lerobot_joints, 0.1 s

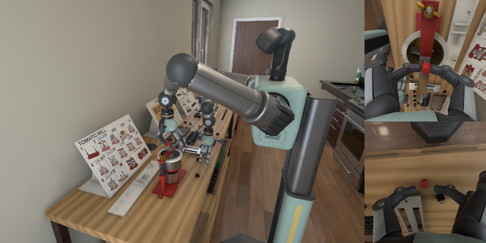R joints 100 28 -127 128 -59 -11 93, 363 -139 24, 0 0 -100, -1 100 0, 32, tips 0 -26 129, 23 102 129, 0 24 131, -23 96 135. L joints 123 29 -120 109 -69 24 -13, 496 150 214, -4 0 -100, 100 0 -4, 12, tips 0 17 128, 23 -78 145, 0 -12 130, -23 -78 145. Torso joints 811. Base. Camera 156 950 676, 30 -88 -36, -95 -33 1
{"right_j1.pos": 100.2, "right_j2.pos": 28.1, "right_j3.pos": -126.7, "right_j4.pos": 127.6, "right_j5.pos": -58.9, "right_j6.pos": -11.3, "right_j7.pos": 93.2, "right_grip.pos": 25, "right_thumb_x.pos": 0.0, "right_thumb_y.pos": -25.8, "right_thumb_z.pos": 129.2, "right_index_x.pos": 23.0, "right_index_y.pos": 102.2, "right_index_z.pos": 129.1, "right_middle_x.pos": 0.0, "right_middle_y.pos": 24.0, "right_middle_z.pos": 130.5, "right_ring_x.pos": -23.0, "right_ring_y.pos": 96.0, "right_ring_z.pos": 134.8, "left_j1.pos": 122.7, "left_j2.pos": 29.1, "left_j3.pos": -120.2, "left_j4.pos": 109.1, "left_j5.pos": -68.9, "left_j6.pos": 24.4, "left_j7.pos": -13.5, "left_grip.pos": 9, "left_thumb_x.pos": 0.0, "left_thumb_y.pos": 17.3, "left_thumb_z.pos": 128.2, "left_index_x.pos": 23.0, "left_index_y.pos": -77.6, "left_index_z.pos": 145.1, "left_middle_x.pos": 0.0, "left_middle_y.pos": -12.0, "left_middle_z.pos": 130.3, "left_ring_x.pos": -23.0, "left_ring_y.pos": -78.0, "left_ring_z.pos": 144.8, "t1.pos": 810.7, "forward.pos": 0.0, "left.pos": 0.0, "turn_left.pos": 0.0}

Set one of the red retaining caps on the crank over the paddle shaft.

{"right_j1.pos": 100.2, "right_j2.pos": 28.1, "right_j3.pos": -126.7, "right_j4.pos": 127.6, "right_j5.pos": -58.9, "right_j6.pos": -11.3, "right_j7.pos": 93.2, "right_grip.pos": 26, "right_thumb_x.pos": 0.0, "right_thumb_y.pos": -25.7, "right_thumb_z.pos": 129.3, "right_index_x.pos": 23.0, "right_index_y.pos": 101.8, "right_index_z.pos": 129.2, "right_middle_x.pos": 0.0, "right_middle_y.pos": 24.7, "right_middle_z.pos": 130.8, "right_ring_x.pos": -23.0, "right_ring_y.pos": 100.2, "right_ring_z.pos": 130.4, "left_j1.pos": 122.4, "left_j2.pos": 29.2, "left_j3.pos": -120.1, "left_j4.pos": 109.2, "left_j5.pos": -68.7, "left_j6.pos": 24.6, "left_j7.pos": -13.4, "left_grip.pos": 0, "left_thumb_x.pos": 0.0, "left_thumb_y.pos": 10.2, "left_thumb_z.pos": 125.0, "left_index_x.pos": 23.0, "left_index_y.pos": -77.3, "left_index_z.pos": 145.4, "left_middle_x.pos": 0.0, "left_middle_y.pos": 0.0, "left_middle_z.pos": 123.3, "left_ring_x.pos": -23.0, "left_ring_y.pos": -77.6, "left_ring_z.pos": 144.9, "t1.pos": 810.7, "forward.pos": -0.1, "left.pos": -0.1, "turn_left.pos": 0.0}
